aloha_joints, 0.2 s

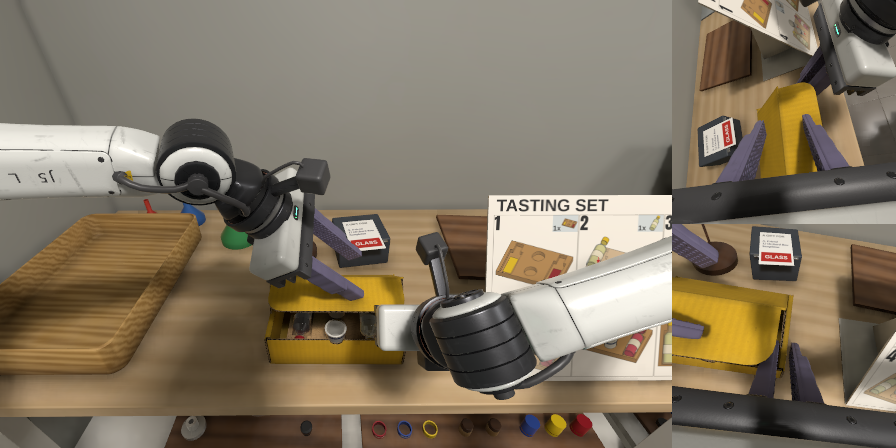R joints 109 30 -119 129 -134 74 110, 488 -104 98, 68 2 -74, 2 -100 -1, 16. L joints 111 35 -105 108 -81 43 -22, 495 -17 189, 29 -57 -77, -94 -2 -34, 54. Torso joints 392. Base. Camera 158 2 500, 83 1 -56, 1 -100 0
[1.929, 0.606, -1.832, 1.883, -1.416, 0.755, -0.388, 0.42, 1.896, 0.528, -2.081, 2.254, -2.343, 1.285, 1.923, 0.13, 0.392, 0.000, 0.000, 0.000]

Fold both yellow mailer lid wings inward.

[1.929, 0.601, -1.839, 1.884, -1.432, 0.746, -0.373, 0.42, 1.915, 0.628, -2.112, 2.293, -2.368, 1.221, 1.837, 0.13, 0.392, 0.000, 0.000, 0.000]
